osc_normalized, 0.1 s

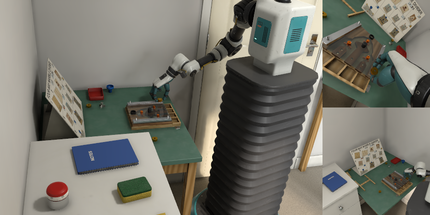R 321 -390 63, 0 -1 -100, 98 -18 0, 28, tips 14 25 124, 24 68 125, 6 68 125, -10 41 61, -22 39 55. Base. Camera 1178 1113 978, -44 -76 -49, -88 47 6

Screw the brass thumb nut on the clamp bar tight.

[-0.001, 0.002, 0.000, -0.005, 0.003, 0.007, 0.41, 0.000, 0.000, 0.000, 0.000, 0.000, 0.000, 0.000, 0.000, 0.000, 0.000, 0.000, 0.000, 0.000, 0.000, 0.000, 0.000, 0.000, 0.000]
